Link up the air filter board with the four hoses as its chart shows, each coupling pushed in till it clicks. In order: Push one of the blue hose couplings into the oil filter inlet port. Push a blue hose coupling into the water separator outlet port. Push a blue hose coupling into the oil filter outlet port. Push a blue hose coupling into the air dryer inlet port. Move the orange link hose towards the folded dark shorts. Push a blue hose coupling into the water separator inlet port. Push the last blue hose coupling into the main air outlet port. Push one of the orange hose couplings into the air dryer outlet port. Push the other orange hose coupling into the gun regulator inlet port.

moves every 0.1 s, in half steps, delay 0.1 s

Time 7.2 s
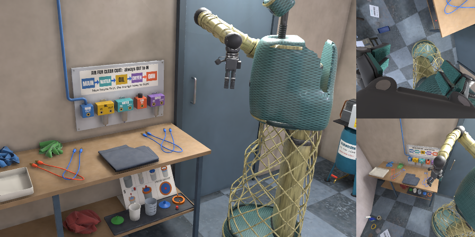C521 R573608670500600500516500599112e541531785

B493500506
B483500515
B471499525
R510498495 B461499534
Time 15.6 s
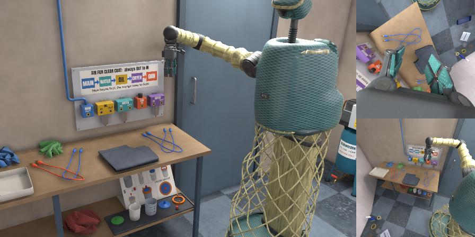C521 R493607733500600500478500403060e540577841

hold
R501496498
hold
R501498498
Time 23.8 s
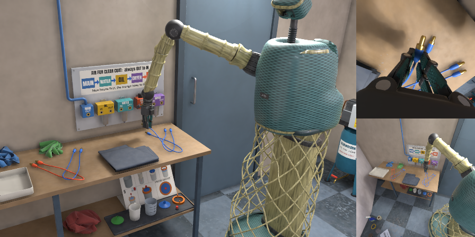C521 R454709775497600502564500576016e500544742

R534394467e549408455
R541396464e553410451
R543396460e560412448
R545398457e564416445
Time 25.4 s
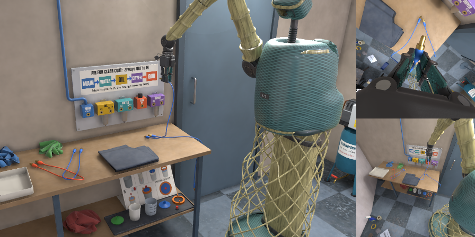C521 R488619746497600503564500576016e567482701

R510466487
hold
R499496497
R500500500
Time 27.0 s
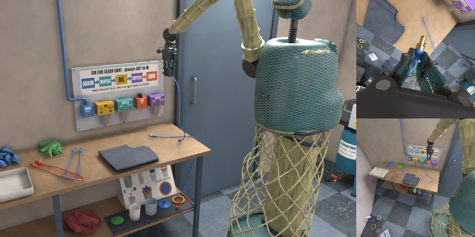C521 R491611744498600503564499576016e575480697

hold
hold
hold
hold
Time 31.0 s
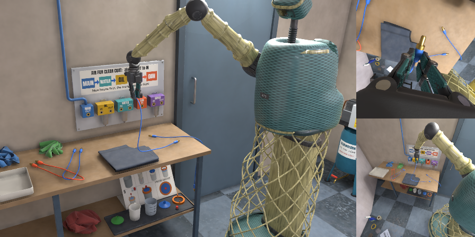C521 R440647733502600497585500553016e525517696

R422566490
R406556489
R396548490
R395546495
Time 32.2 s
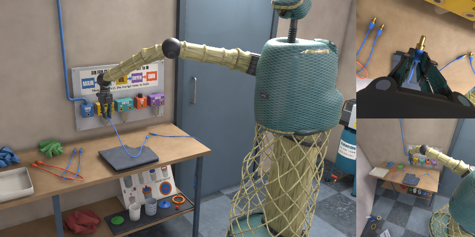C521 R393681741503600496585500553016e495570715

R492498514
hold
hold
hold
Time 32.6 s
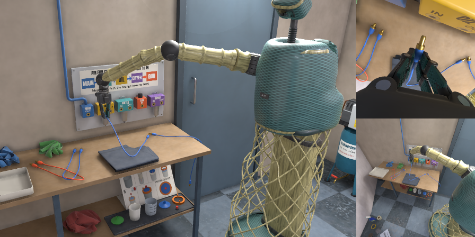C521 R390682744502600496585500553016e494573719

hold
hold
hold
hold
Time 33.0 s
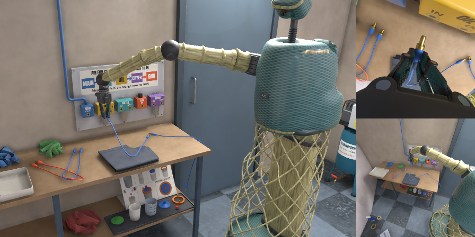C521 R390682744502600496585500553016e494573719

R500498500
R500500504
R499502509
R497502510500502500500
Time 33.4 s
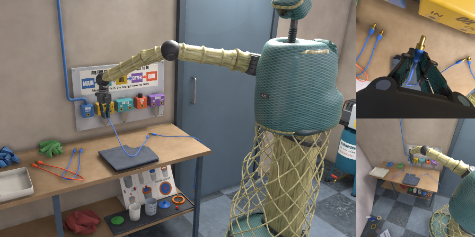C521 R390682745502600497585500553016e494573719

R497502510
R497502510
R495498509
R497498510
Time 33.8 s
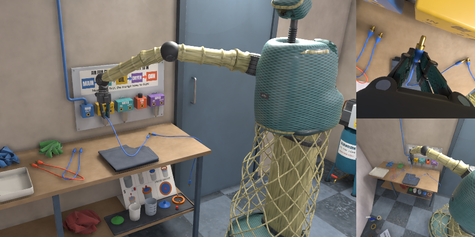C521 R389683747502600496585500552016e493575721

R497498510
R495498509
R495496509
R495498509
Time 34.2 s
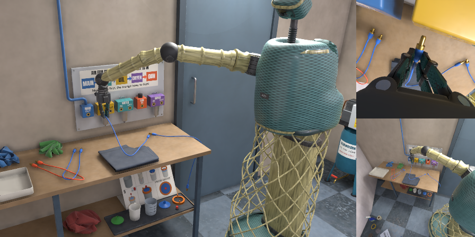C521 R388683749502600497585500552016e492577723

R496498507
R496498507
R497498510
R495498511
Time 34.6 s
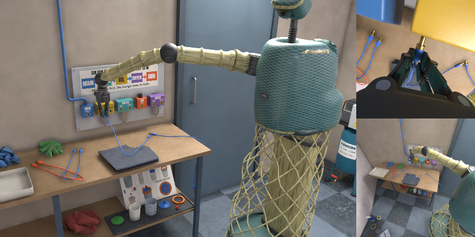C521 R386683751502600496585500552016e492578725

R495498509
R495498509502500501500
R494498510
R492498514
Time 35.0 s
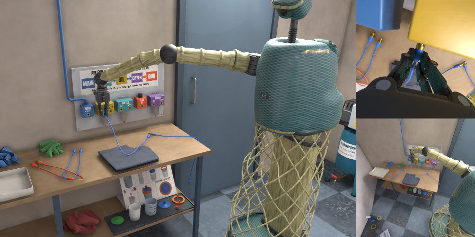C521 R386683753503600496585500552016e491580727

R491498515
R491498515
R491498515
R489498519
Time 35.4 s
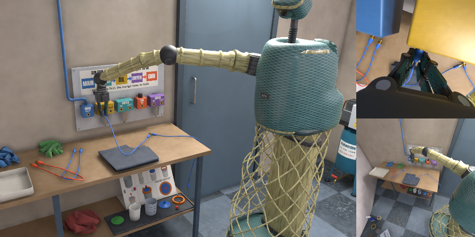C521 R385683754503600496586499552016e491582729

R486498522
R484498526
R483500527
R481500531
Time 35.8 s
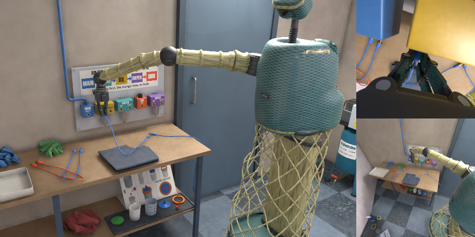C521 R384683755504600495586499551016e491584731

R481500531
R483500532
R484500530
R498504503500500500500
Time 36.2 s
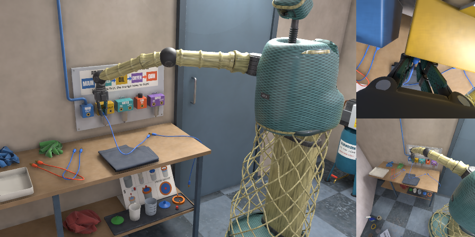C521 R383683757504600495586499552016e490586734

hold
hold
R499504506
R497504505
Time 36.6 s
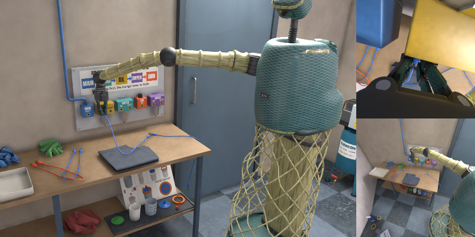C521 R383683757504600495586499552016e491585734

R498504503
hold
hold
hold
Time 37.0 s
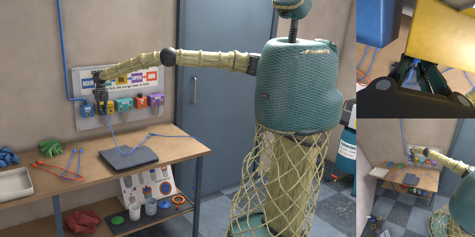C521 R383683757504600495586499551016e491585734

hold
hold
hold
R498504503
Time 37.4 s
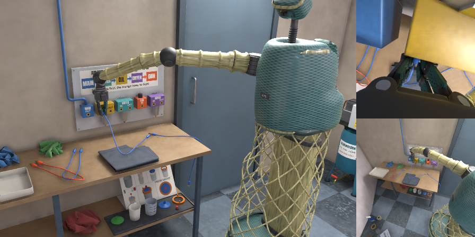C521 R383683757504600495586499551016e491585733

hold
hold
hold
R497504505
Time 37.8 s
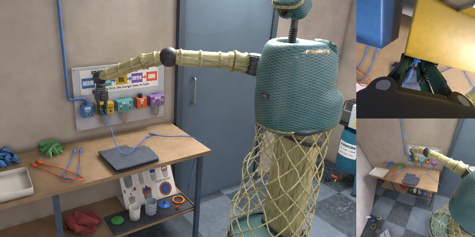C521 R383683757504600495586499551016e491585733

hold
hold
hold
hold
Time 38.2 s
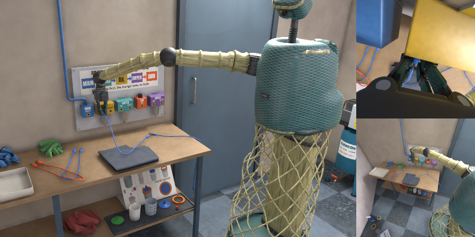C521 R383683757504600495586499551016e491585734

hold
hold
hold
hold
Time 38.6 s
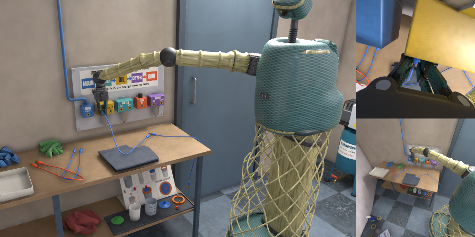C521 R383683757504600495586499551016e491585734

hold
hold
hold
hold
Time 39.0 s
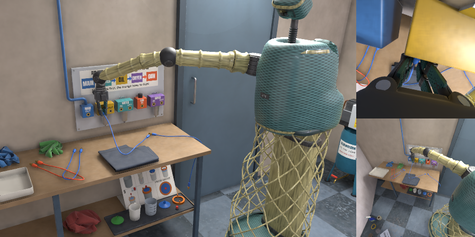C521 R383683757504600495586499551016e491585734

hold
hold
hold
hold
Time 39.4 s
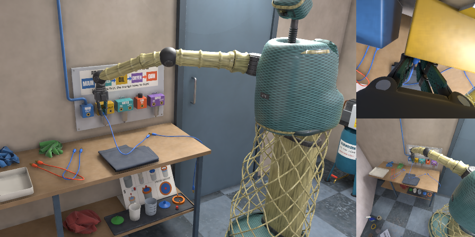C521 R383683757504600495586499551016e491585734

hold
hold
hold
hold
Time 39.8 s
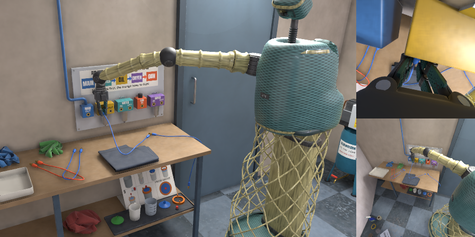C521 R383683757504600495586499551016e491585734

hold
hold
hold
hold
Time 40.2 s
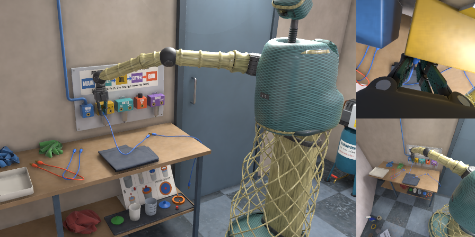C521 R383683757504600495586499551016e491585734

hold
hold
hold
hold
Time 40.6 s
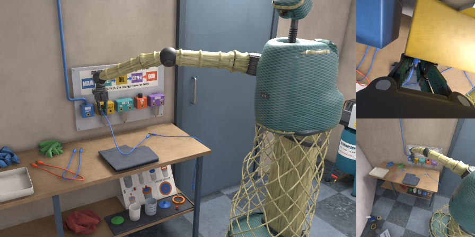C521 R383683757504600495586499551016e491585734

hold
hold
hold
hold
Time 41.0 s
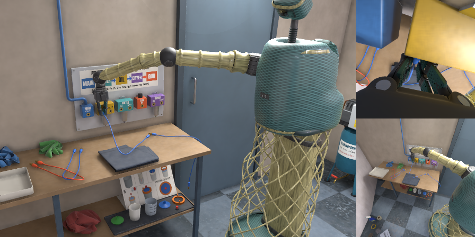C521 R383683757504600495586499551016e491585734

hold
hold
hold
hold
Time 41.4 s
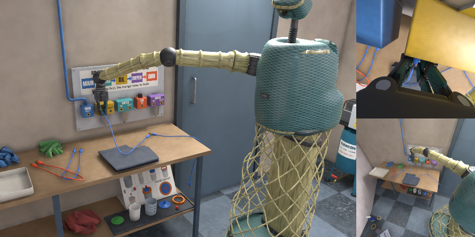C521 R383683757504600495586499551016e491585734

hold
hold
hold
hold
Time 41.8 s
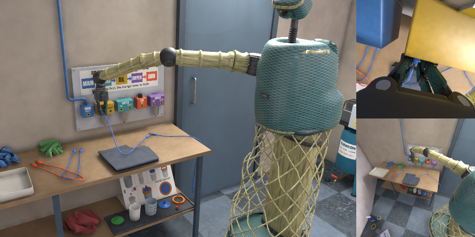C521 R383683757504600495586499551016e491585734

hold
hold
hold
hold
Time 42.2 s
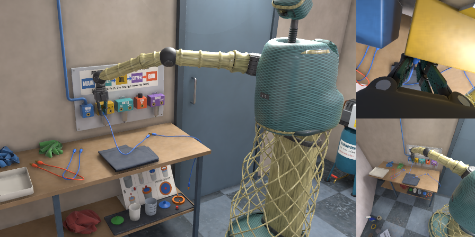C521 R383683757504600495586499551016e491585734

hold
hold
hold
hold
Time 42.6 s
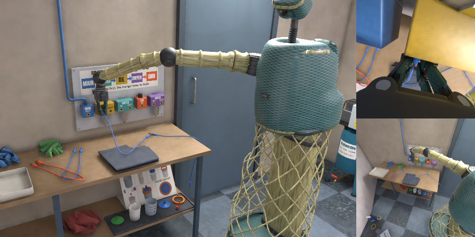C521 R383683757504600495586499551016e491585734

hold
hold
hold
hold
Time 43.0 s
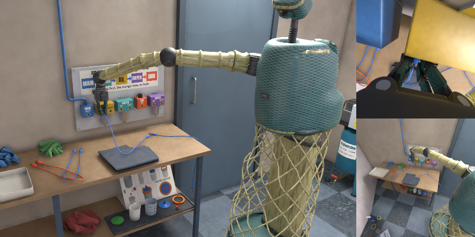C521 R383683757504600495586499551016e491585734

R500502504500500500540
R502500504500500500540
R503494502500500500540
R505482491500500500523
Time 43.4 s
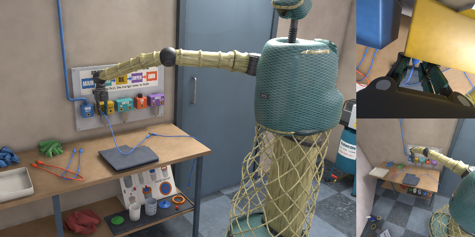C521 R383683757504600495586499551037e491585734

R509468482
R513460475502502501500
R521460466502508501500
R528464458502512501500
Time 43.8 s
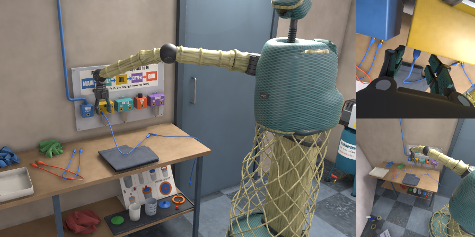C521 R385678755504600495586499551060e491578730

R536474456502516501500
R546484460502518501500
R560490478503522499500e523442444
R574494501503526499500e526440450
